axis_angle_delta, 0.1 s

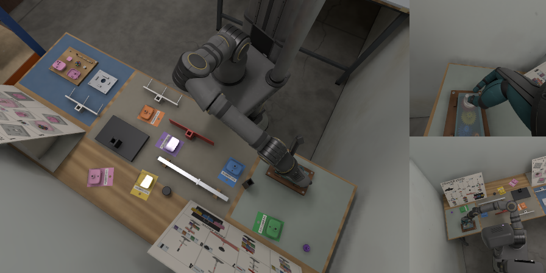R 178 488 877, -47 9 -88, 20 98 0, 4, tips 13 27 105, 13 52 106, 5 37 62. Base. Camera 493 375 1640, -20 -26 -95, -75 66 -2

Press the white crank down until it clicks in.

position: -0.2 0.0 0.0; gripper: 0.5; thumb: 0.0 0.0 0.0; index: 0.0 0.0 0.0; middle: 0.0 0.0 0.0
base: 0.0 0.0 0.0
